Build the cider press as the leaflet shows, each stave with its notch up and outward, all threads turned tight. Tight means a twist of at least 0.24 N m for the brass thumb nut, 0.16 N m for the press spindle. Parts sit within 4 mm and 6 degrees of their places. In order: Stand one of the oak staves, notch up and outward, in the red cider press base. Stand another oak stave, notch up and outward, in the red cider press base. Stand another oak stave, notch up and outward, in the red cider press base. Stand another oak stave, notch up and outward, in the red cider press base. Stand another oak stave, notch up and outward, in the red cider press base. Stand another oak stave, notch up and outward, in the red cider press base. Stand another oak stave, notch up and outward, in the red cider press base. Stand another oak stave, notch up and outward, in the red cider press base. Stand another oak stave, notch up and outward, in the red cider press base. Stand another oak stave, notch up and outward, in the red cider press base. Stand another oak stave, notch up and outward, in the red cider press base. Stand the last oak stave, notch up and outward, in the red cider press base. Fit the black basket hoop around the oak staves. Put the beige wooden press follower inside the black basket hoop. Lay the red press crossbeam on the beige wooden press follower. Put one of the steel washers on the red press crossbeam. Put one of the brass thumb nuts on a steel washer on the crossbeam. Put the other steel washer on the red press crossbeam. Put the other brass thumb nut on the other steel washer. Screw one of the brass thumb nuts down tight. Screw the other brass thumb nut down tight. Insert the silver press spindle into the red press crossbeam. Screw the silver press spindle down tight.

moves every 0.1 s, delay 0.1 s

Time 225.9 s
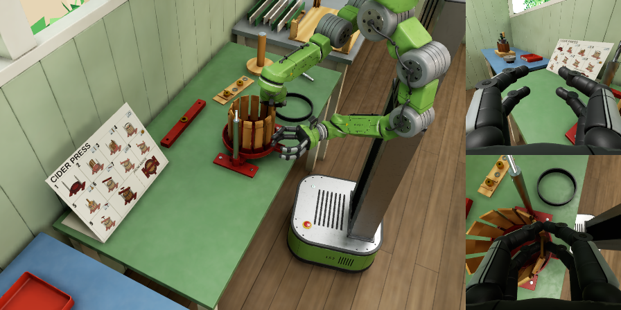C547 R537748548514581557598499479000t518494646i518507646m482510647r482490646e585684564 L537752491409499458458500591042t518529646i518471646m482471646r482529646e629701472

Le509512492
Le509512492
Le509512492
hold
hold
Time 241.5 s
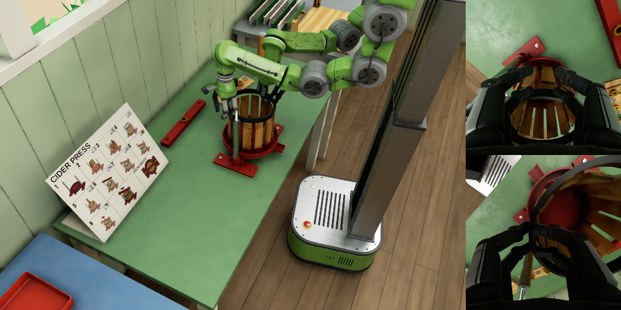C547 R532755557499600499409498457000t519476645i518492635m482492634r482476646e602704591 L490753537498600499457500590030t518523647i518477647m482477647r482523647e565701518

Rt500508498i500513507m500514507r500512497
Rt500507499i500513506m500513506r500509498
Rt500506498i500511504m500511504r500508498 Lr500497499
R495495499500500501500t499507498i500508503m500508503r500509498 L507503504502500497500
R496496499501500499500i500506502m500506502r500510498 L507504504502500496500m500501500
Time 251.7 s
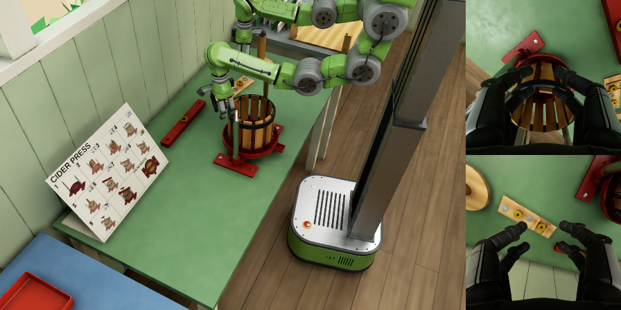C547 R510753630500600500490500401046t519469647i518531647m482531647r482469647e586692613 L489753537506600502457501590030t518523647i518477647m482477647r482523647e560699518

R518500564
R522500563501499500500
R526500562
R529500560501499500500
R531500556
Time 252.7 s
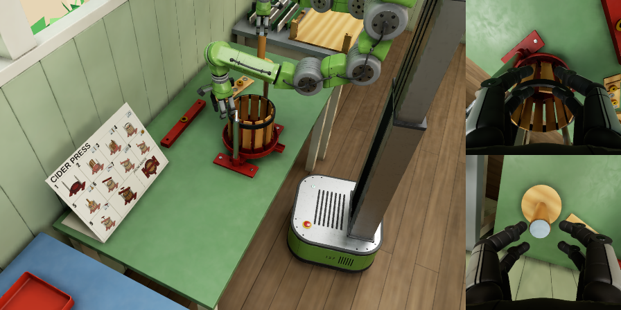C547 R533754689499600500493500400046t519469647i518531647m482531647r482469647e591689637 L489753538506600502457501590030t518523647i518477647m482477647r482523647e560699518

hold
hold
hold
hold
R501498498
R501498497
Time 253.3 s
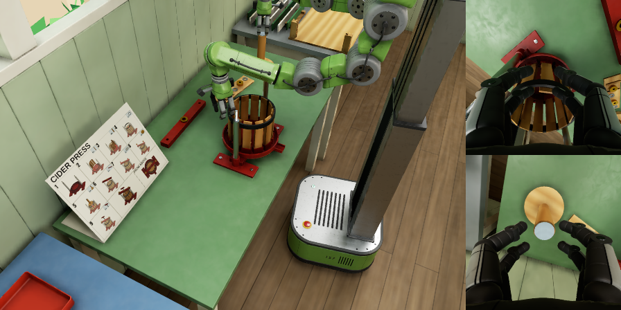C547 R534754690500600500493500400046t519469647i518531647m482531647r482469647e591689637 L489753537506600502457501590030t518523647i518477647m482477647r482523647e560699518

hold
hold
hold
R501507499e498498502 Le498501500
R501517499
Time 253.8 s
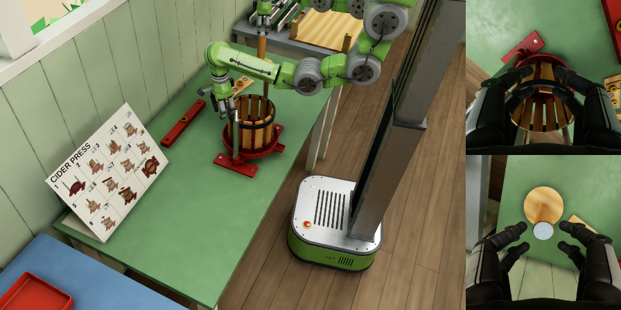C547 R534754689500600501493501400046t519469647i518531647m482531647r482469647e591689636 L489753537506600502457501590030t518523647i518477647m482477647r482523647e560699518

R500527499
R500533499499501500500
R500534499
R501531500t500503500i500497500m500496500r500503500
R501521499t500509500i500491500m500491500r500509500
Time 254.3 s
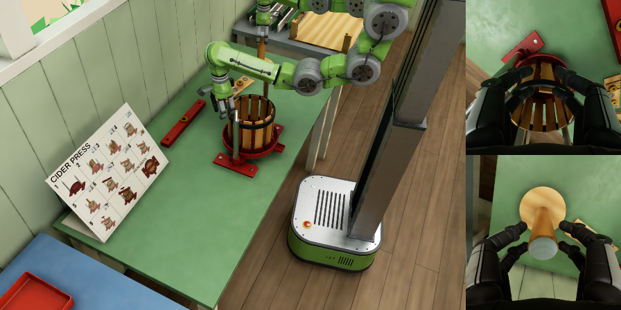C547 R534769689500600499492499400046t519469647i518531647m482531647r482469647e590692638 L489753537506600502457501590030t518523647i518477647m482477647r482523647e560699518

R501511499t500512500i500487500m500487500r500512500
R501504499t500512500i500487500m500487500r500512500
Rt500505499i500493498m500493498r500507498
Rt500512495i500482493m500482493r500518493
Rt500520490i500472486m500473486r500527487
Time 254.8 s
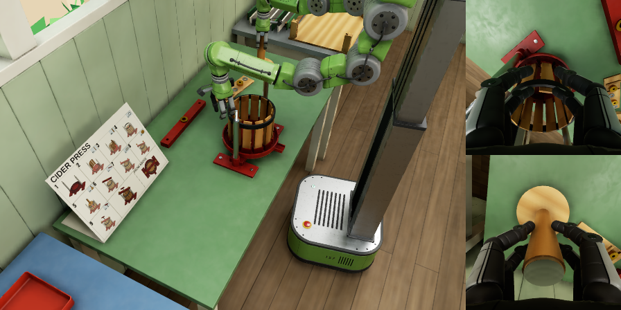C547 R534776689500600499492499400023t519481647i518520647m482519647r482481647e589694639 L489753537506600502457501590030t518523647i518477647m482477647r482523647e560699518

hold
Ri500474488m500477489r500523490
hold
Rt499517493
hold
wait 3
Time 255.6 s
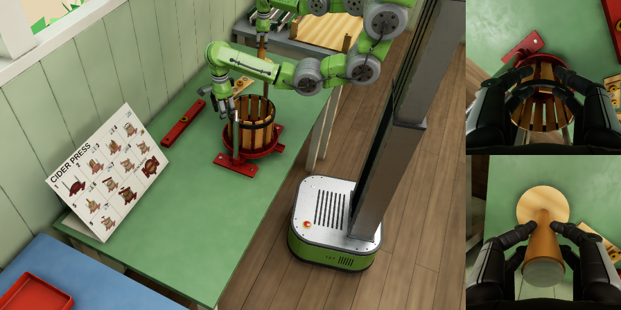C547 R534776689500600499492499400017t520484645i518517645m482515645r482484645e589694639 L489753537506600502457501590030t518523647i518477647m482477647r482523647e560699518

R501496499
hold
hold
hold
R501491498 L496501491500500501500
R500483497 L491502482500500502500
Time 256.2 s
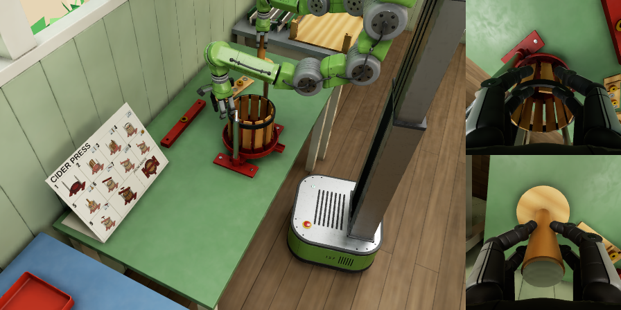C547 R534776689500600499492499400017t520484645i518517645m482515645r482484645e589694639 L489753538506600502457501590030t518523647i518477647m482477647r482523647e560699518

R494471491 L483504469499500503500
R488462482t498518492i501473486m501475488r501525488 L478506461499500503500
R478456470t498520490i501469484m501472486r501529485 L480505465499500503500
R472457459501500499500t498523488i501466481m501469483r501532482 L487503476499500503500
R468458452t498524487i501465479m501467481r501533481 L494501488
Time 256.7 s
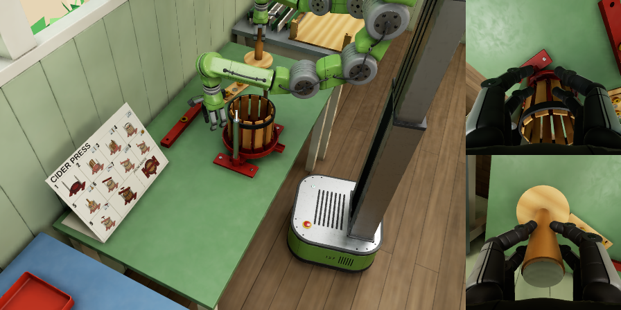C547 R528761683500600500492500400017t520484645i518517645m482515645r482484645e589691634 L480755523502600500457500590030t518523647i518477647m482477647r482523647e555699513

R469462447500500498500i501465480m501467482r501533481
R470465444t498523488i501465480m501467481r501533481 L501499499
R472468441i501465480m501467481r501533481
R476471438500500500500i501465480m501467481r501533481
R479474436i501465480m501467481r501533481
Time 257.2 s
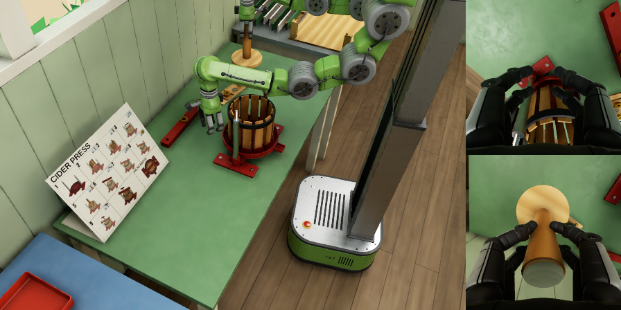C547 R512742655502600501492501400016t520485645i518517645m482515645r482484645e582685623 L478756520500600500457500590030t518523647i518477647m482477647r482523647e555699512

R483477435i501465480m501467481r501533481
R487477435500500500500i502465480m502467481r502533481 L502499500
R491478435500501500500i502465480m502467481r502533481
R495478435i502465480m502467481r502533481
R499478435i502465480m502467482r502533481
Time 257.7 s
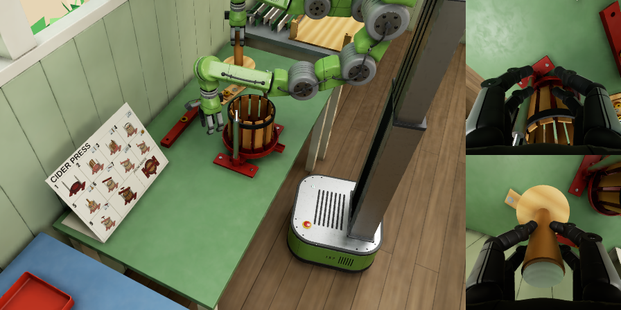C547 R503730620502600502492503400016t520485645i518517645m482515645r482484645e578682609 L478756520500600500457500590030t518523647i518477647m482477647r482523647e555699512

R503480434499501500500i502465480m502467482r502533481
R507482432499501501500i502465480m502467482r502533481
R511484432499501501500i502465480m502467481r502533481
R516489433499501501500i502465480m502467481r502533481
R519493435498501500500i502465480m502467481r502533481
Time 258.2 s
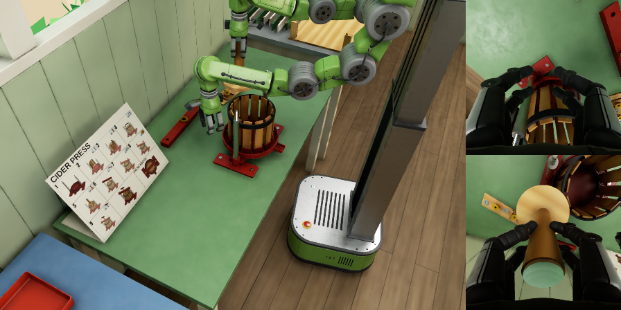C547 R504721584501600502490502401016t520485645i518517645m482515645r482484645e578679595 L478756520500600500457500590030t518523647i518477647m482477647r482523647e555699512

R521498442498501500500i502465480m502467481r502533481
R520500451498501501500t497523488i502465480m502467481r502533481
R516502464498501500500i502465480m502467481r502533481
R512501476498501500500i502465480m502467481r502533481
R508500485i502465480m502467481r502533481
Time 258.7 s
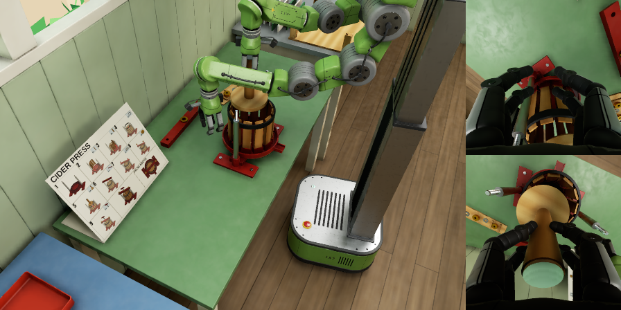C547 R514720554500600500488500401016t520484645i518517645m482515645r482484645e582681583 L478756520500600500457500590030t518523647i518477647m482477647r482523647e555699512

R506499491i502465480m502467481r502533481
Ri502465480m502467481r502533481
Ri502465480m502467481r502533481
Ri502465480m503467481r503533481
Ri503465480m503467481r503533481
Ri503465480m503467481r503533481
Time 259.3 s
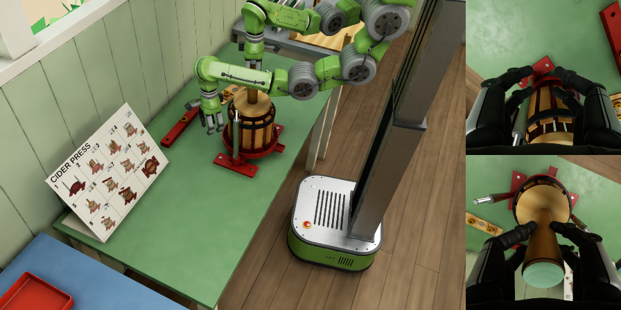C547 R516721549500600499487499401016t520484645i518517645m482515645r482484645e583682581 L478756520500600500457500590030t518523647i518477647m482477647r482523647e555699512

Ri503465480m503467481r503533481
R502498501i503465480m503467481r503533481
R502499502i503465480m503467481r503533481 L502498501
Ri503465480m503467481r503533481
R502499502i503465480m503467481r503533481
Ri503465480m503467481r503533481
R502498501i503465480m503467481r503533481
Ri503465480m503467481r503533481
R502499501i503465480m503467481r503533481
R502501501500500501500i503465480m503467481r503533481
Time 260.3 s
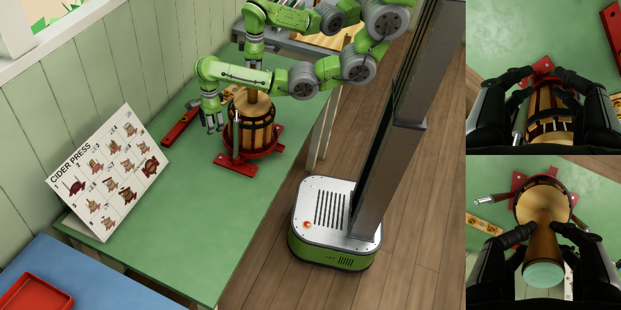C547 R516721550500600499487499401016t520484645i518517645m482515645r482484645e583682582 L478756520500600500457500590030t518523647i518477647m482477647r482523647e555699512

R502504500i503465480m503467481r503533481e501502500
R503507500501500501500i503465480m503467481r503533481e502503500
R502512501i503465480m503467481r503533481e503505501
R502520501500500501500i503465480m503467481r503533481
R502528501i503465480m503467481r503533481
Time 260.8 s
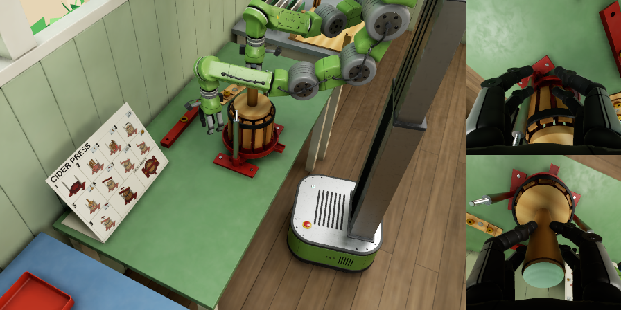C547 R516726550499600500487500401016t520484645i518517645m482515645r482484645e584685582 L478756520500600500457500590030t518523647i518477647m482477647r482523647e555699512

R502534501i503465480m503467481r503533481
R501537501i503465480m503467481r503533481
R501539501i503465480m504467481r503533481
R502538501i503465480m504467481r504533481
R502533500i504465480m504467481r504533481
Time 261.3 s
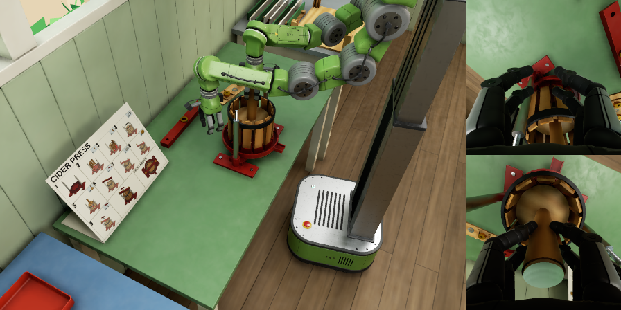C547 R516745550499600500487500401016t520484645i518517645m482515645r482484645e586695583 L478756520500600500457500590030t518523647i518477647m482477647r482523647e555699512

R501525500i504465480m504467481r504533481
R501517501i504465480m504467481r504533481
R502510501i504465480m504467481r504533481
R502504501i504465480m504467481r504533481
R502501501i504465480m504467481r504533481
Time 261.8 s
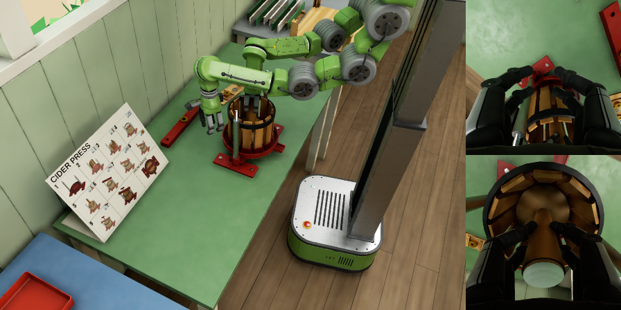C547 R516759550498600500487500401016t520484645i518517645m482515645r482484645e587700583 L478756520500600500457500590030t518523647i518477647m482477647r482523647e555699512

Ri504465480m504467481r504533481
Ri504465480m504467481r504533481
Ri504465480m504467481r504533481
R501498500i504465480m504467481r504533481
R501500500i504465480m504467481r504533481
R501504501i504465480m504467481r504533481
R502508501i504465480m504467481r504533481
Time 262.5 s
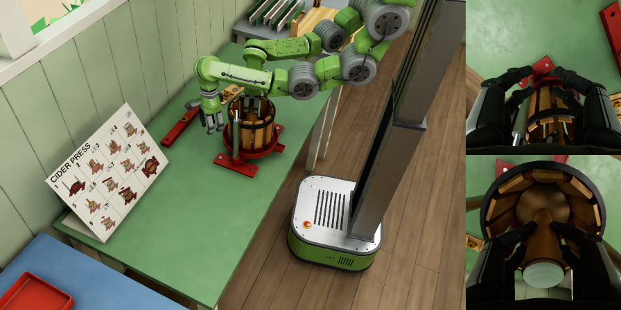C547 R516760550498600500487499401016t520484645i518517645m482515645r482484645e587701583 L478756520500600500457500590030t518523647i518477647m482477647r482523647e555699512

R502510501t497523488i504465480m504467481r504533481
R502507500i504465480m504467481r504533481
R501504501t498516493i503476488m503477489r503523489
Rt500504499i501494498m501494498r501506498
R501497501t500499500i500501500m500501500r500499500
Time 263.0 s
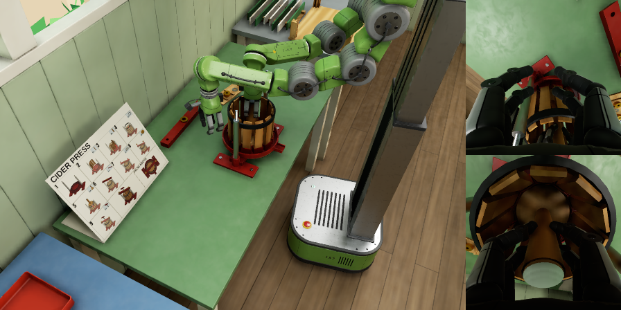C547 R516765550498600500487499401016t519484645i518517645m482515645r482484645e587702583 L478756520500600500457500590030t518523647i518477647m482477647r482523647e555699512

R501496501t500499500i500501500m500501500r500499500
R501493501t499498500i500501500m500501500r500499500
R502485501i500501500m500501500r500498500
R502476500t499494500i500506500m500508500r500493500
R502467500t499489500i500511500m500513500r500488500
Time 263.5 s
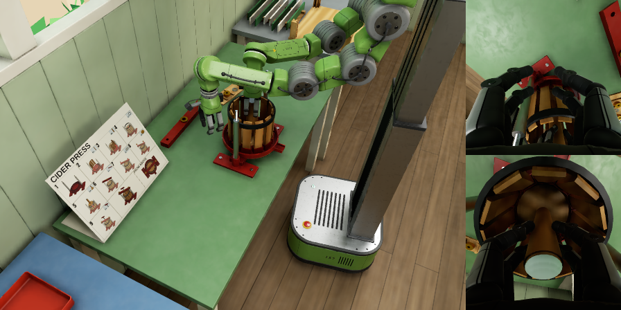C547 R516762550498600500487499401024t520480646i518520646m482519646r482481646e587701584 L478756520500600500457500590030t518523647i518477647m482477647r482523647e555699512

R501461502t499488500i500509500m500512500
R499458507t499494500m500506500r500494500
R495458515t500497500i500503500m500503500r500497500
R488462529t500497501i500505501m500504501r500495501
R483471542
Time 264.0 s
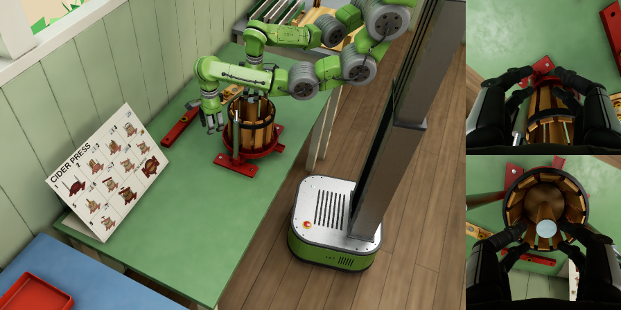C547 R515741553497600499487499401045t518469646i518530646m482531646r482470646e586694584 L478756520500600500457500590030t518523647i518477647m482477647r482523647e555699512

R479484552m500503500
R479494552t500499500i500501500r500499500
R484498540
R491499525
R497499512
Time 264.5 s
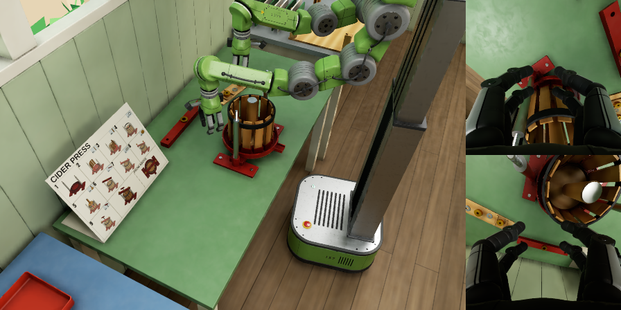C547 R504733576498600499487499401052t518466647i518534647m482534647r482466647e579689592 L478756520500600500457500590030t518523647i518477647m482477647r482523647e555699512

hold
hold
hold
hold
hold
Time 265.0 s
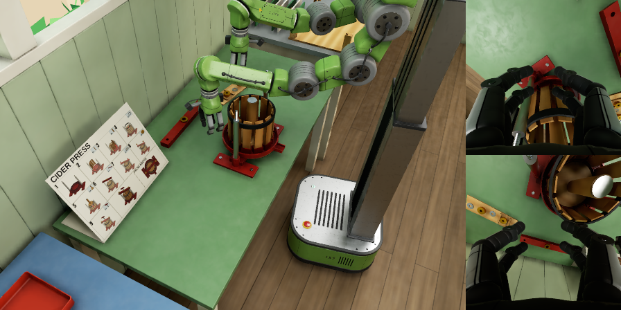C547 R503733579498600500487499401052t518466647i518534647m482534646r482466647e579688593 L478756520500600500457500590030t518523647i518477647m482477647r482523647e555699512

B503503502
B510510507
B519519513
R497501497 B528528518
B535536522
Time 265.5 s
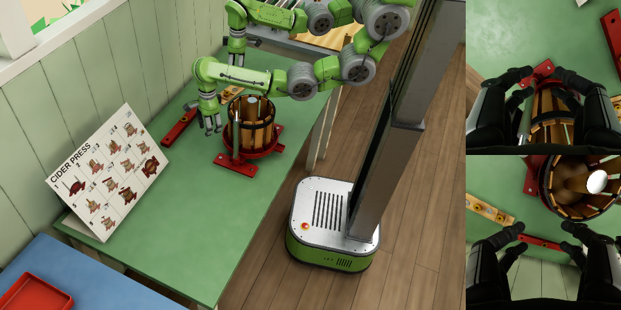C547 R499733575497600499489499401052t518466647i518534647m482534646r482466647e573688590 L475755515499600499455501589030t518523647i518477647m482477647r482523647e550699508

B540542526
B543545529
B544547530
B543546529
B541543528
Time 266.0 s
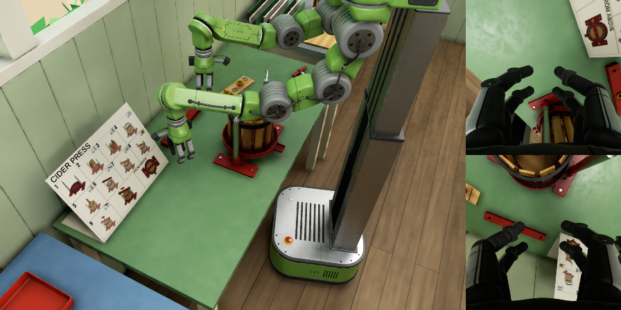C547 R469734543498600499499499400052t518466647i518534647m482534646r482466647e543688566 L451756481500600500447500585030t518523647i518477647m482477647r482523647e529699483

B537538525
B531532521
B523524516
B514515510
B506506504
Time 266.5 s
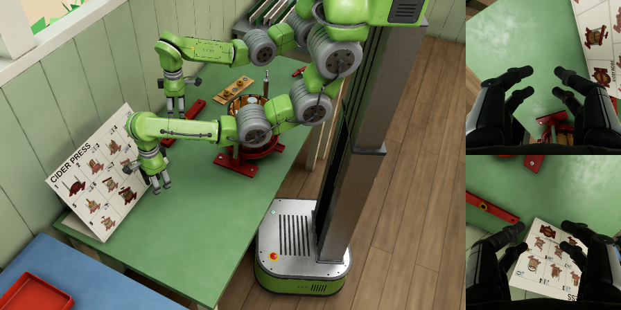C547 R448734514499600500508500400052t518466647i518534647m482534646r482466647e520689544 L435756451500600500439500580030t518523647i518477647m482477647r482523647e513699460

hold
hold
hold
hold
hold
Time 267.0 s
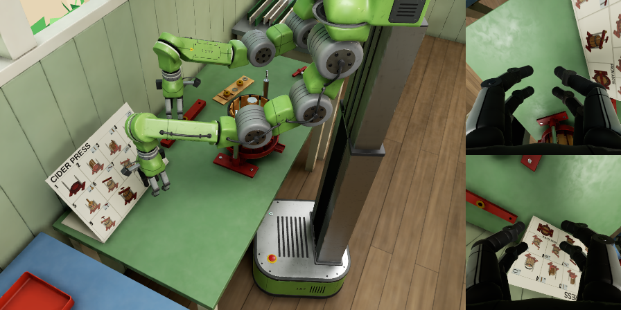C547 R448733514498600499508499400052t518466647i518534647m482534646r482466647e518689543 L436755450500600499439500579030t518523647i518477647m482477647r482523647e512699458

hold
hold
hold
hold
R502499502 L502499502
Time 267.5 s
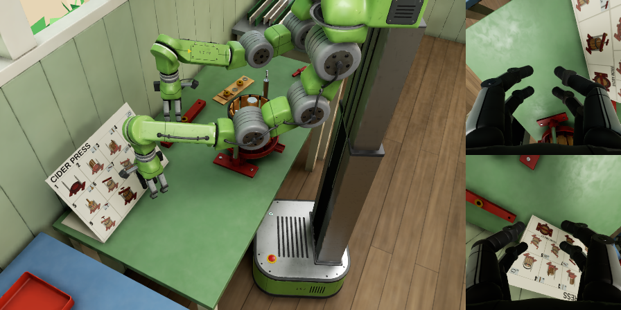C547 R447733512498600499508500400052t518466647i518534647m482534646r482466647e518688542 L434756449500600500439500579030t518523647i518477647m482477647r482523647e512699458

R501505501e498505499 L501504501e497504500
R500513500e498513500 L500513500e498512500
R500519500e498519500 L500520500e498519500
R501520500e498520500 L501520500e498521500
R502517501e499518500 L501516501e499518500
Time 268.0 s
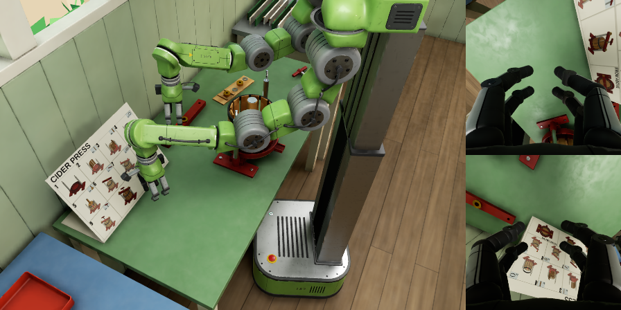C547 R447738512498600499508499400052t518466647i518534647m482534646r482466647e518693542 L435761449500600500439500579030t518523647i518477647m482477647r482523647e511703458

R502509501e499511500 L502508501e498511500
hold
hold
hold
hold
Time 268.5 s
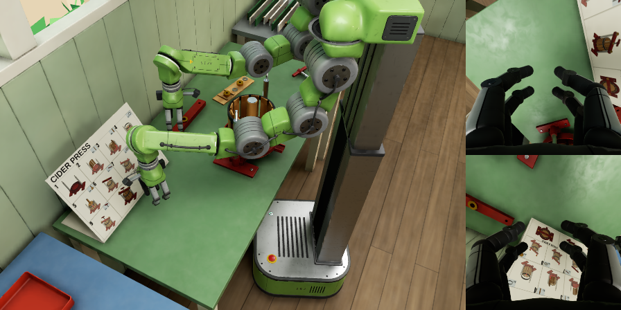C547 R447743512498600499508499400052t518466647i518534647m482534646r482466647e518698542 L435765449500600500439500579030t518523647i518477647m482477647r482523647e512709458

R501501502
R501505508500497500500
R501511517500493500500 L501499501
R500521530500488500500
R499529541500484500500
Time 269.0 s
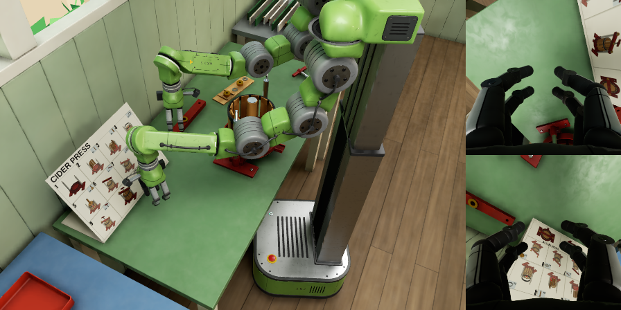C547 R447746516498600499513499401052t518466647i518534647m482534646r482466647e519700544 L435766449500600500439500579030t518523647i518477647m482477647r482523647e512709458

R499534547500481500500
R499535550501479500500
R499536550501479500500
R499536550501480500500
R499536550501480500500
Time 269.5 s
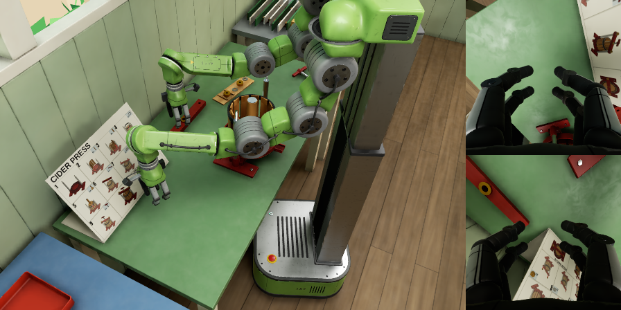C547 R446764540499600499547500412052t518466647i518534647m482534646r482466647e522707554 L435766449500600500439500579030t518523647i518477647m482477647r482523647e511709458

R499536550500479501500
R498536549500479501500
R498536549501480500500
R498534548501480500500
R499531545501482501500
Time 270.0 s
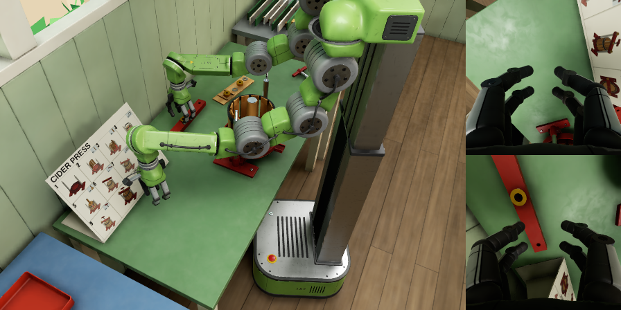C547 R444784567501600499576499436052t518466647i518534647m482534646r482466647e521711564 L435765449500600500439500579030t518523647i518477647m482477647r482523647e511709458

R499523534501486501500
R500515521501491501500
R500506509501496501500
hold
R501498500
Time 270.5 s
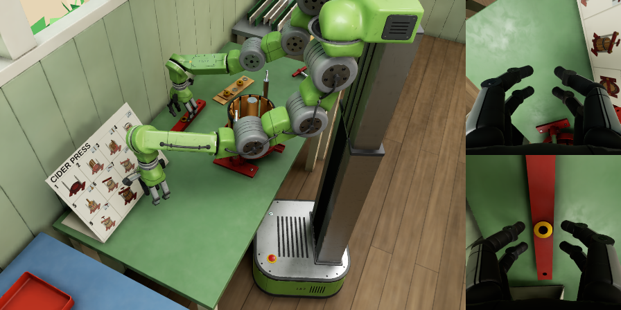C547 R444795582500600500589499454052t518466647i518534647m482534646r482466647e517712570 L435765449500600500439500579030t518523647i518477647m482477647r482523647e512709458

hold
hold
hold
R500500499
hold
R501499499
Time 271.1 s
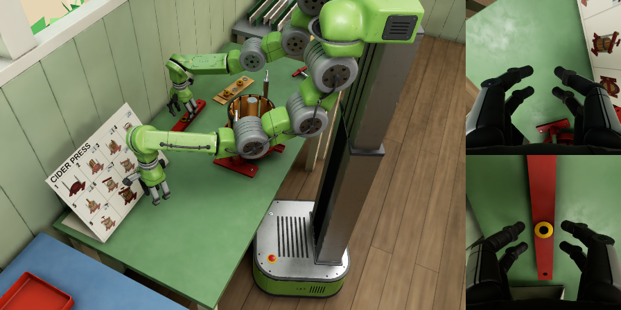C547 R444795582500600500589500454052t518466647i518534647m482534646r482466647e517712570 L435766449500600500439500579030t518523647i518477647m482477647r482523647e511709458

hold
hold
R501505500
R501511500
R502517500
R502520500t500503500i500497500m500497500r500503500
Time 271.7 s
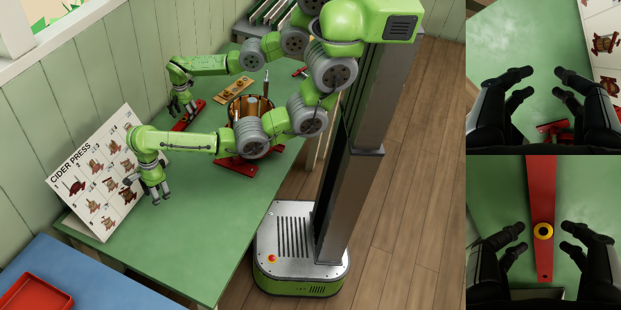C547 R444798582500600500589500454052t518466647i518534647m482534646r482466647e517712570 L435765449500600500439500579030t518523647i518477647m482477647r482523647e512709458

R502518500t500509500i500491500m500492500r500509500
R501512500t500503500i500498500m500498500r500502500
R501507500t500510498i500485497m500486497r500514497
Rt500503500i500497500m500498500r500502500
Rt500505500i500495500m500496500r500505500
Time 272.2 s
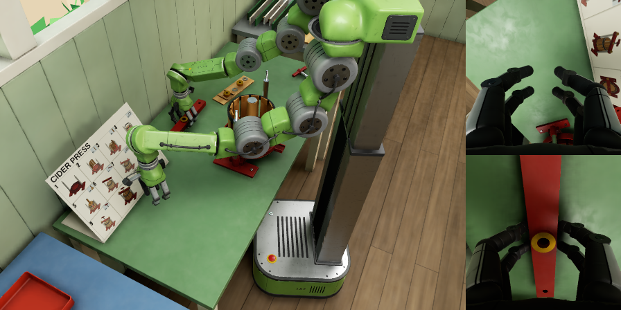C547 R444806582500600500589500454040t518472647i518528647m482528646r482472646e514712570 L435766449500600500439500579030t518523647i518477647m482477647r482523647e512709458

R501499500500499500500t500509497i500486496m500487497r500514496
Rt500522491i500467486m500468487r500532487
Rt500533484i500454474m500455475r500545475
Rm500456476
Rt500531485
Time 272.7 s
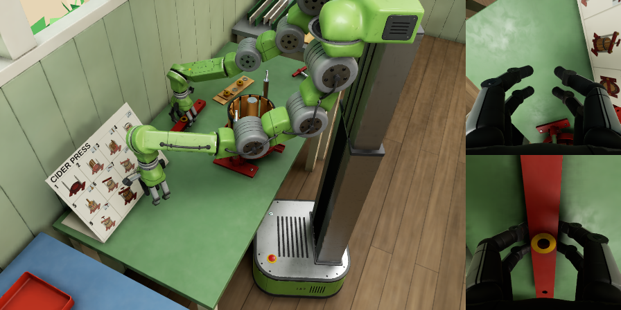C547 R444806582500600500589500455033t518476646i518525646m482525646r482476646e514712570 L435766449500600500439500579030t518523647i518477647m482477647r482523647e512709458

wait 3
R502498500
hold
hold
R502492500
R502483499
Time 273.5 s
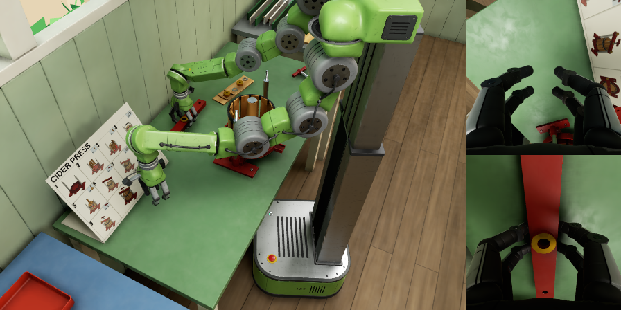C547 R444806582501600500589500455033t518476646i518525646m482525646r482476646e514712570 L435766449500600500439500579030t518523647i518477647m482477647r482523647e512709458

R499466500500500501500
R499453500
R500456500e504490499 Le498500500
R501467499
R500481500
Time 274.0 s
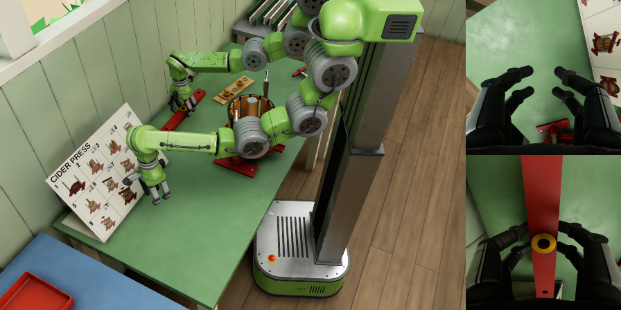C547 R444790582500600500589500455033t518476646i518525646m482525646r482476646e519712569 L435765449500600500439500579030t518523647i518477647m482477647r482523647e512709458

R500492500
R500497500
hold
hold
hold
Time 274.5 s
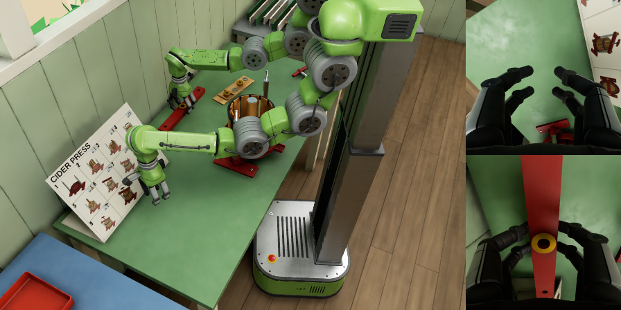C547 R444788582500600500589500455033t518476646i518525646m482525646r482476646e519710569 L435766449500600500439500579030t518523647i518477647m482477647r482523647e512709458

R502494500 L502497499
R501487500e497489500 L501490499e498489500
R501480500e496481501 L501483500e497481499
R500477500e496477501 L502480500e498478500
R502482499e497483500 L503484500e498484500
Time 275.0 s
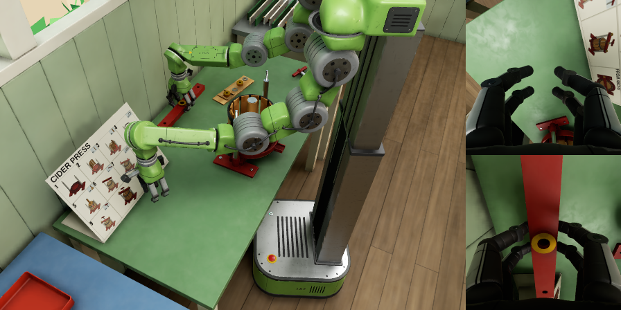C547 R444782582500600500589500455033t518476646i518525646m482525646r482476646e519706569 L434761449500600500439500579030t518523647i518477647m482477647r482523647e511705458

R502488499e497491500 L502490500e498491500
Re498497500 Le498497500
hold
hold
L501499499
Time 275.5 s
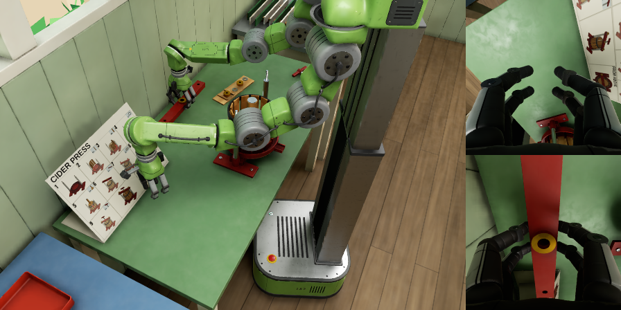C547 R444779582500600500589500455033t518476646i518525646m482525646r482476646e519702569 L435758449500600500439500579030t518523647i518477647m482477647r482523647e512701458

hold
B498497500
B492489500
B485479500
B479470500
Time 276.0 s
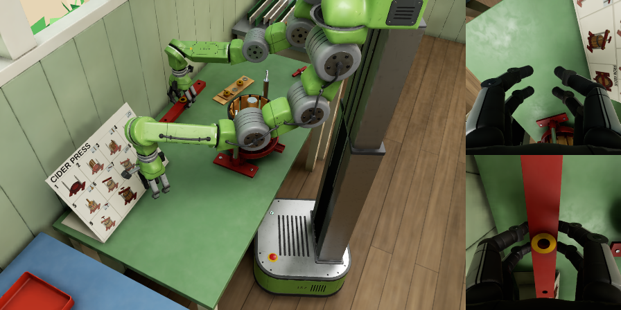C547 R445779584500600501589500455033t518476646i518525646m482525646r482476646e521702571 L436758451501600500439500579030t518523647i518477647m482477647r482523647e513701460

B474462499
B469456499
B466451499
B463447499
B462446499
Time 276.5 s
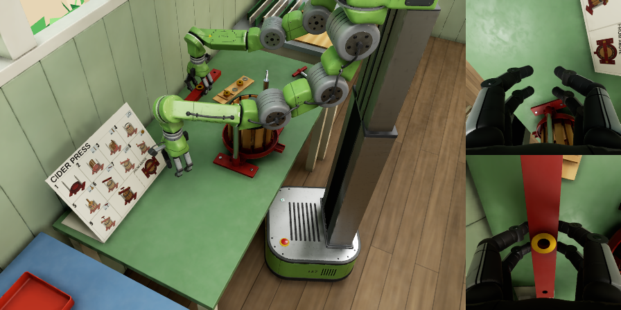C547 R464779607500600500589500454033t518476646i518525646m482525646r482476646e537702591 L454757475500600500439500579030t518523647i518477647m482477647r482523647e529701480

B462447500
B464448500
B466451499
B469456499
R500497499 B473463499
